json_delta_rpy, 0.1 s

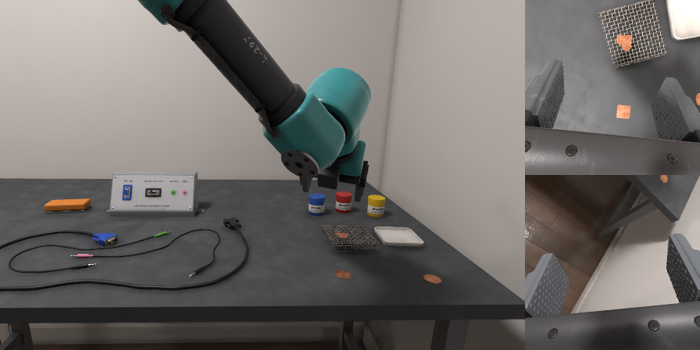R 496 -260 220, 55 52 -65, 82 -21 53, 94. L 806 57 153, 61 20 -77, 23 -97 -7, 84. Camera 273 -146 310, 80 54 -24, 56 -83 1

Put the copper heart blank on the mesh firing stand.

{"done": true}
